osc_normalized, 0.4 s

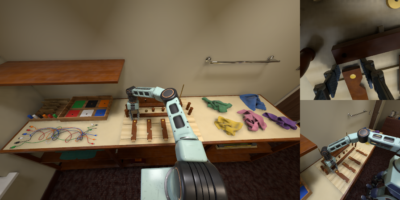R 548 248 37, -23 0 -97, 0 -100 0, 48. Base. Camera 1 131 814, 71 -3 -70, -4 -100 0

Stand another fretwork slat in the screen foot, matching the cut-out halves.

[-0.001, 0.000, -0.003, 0.000, 0.000, 0.000, 0.55, 0.000, 0.000, 0.000]
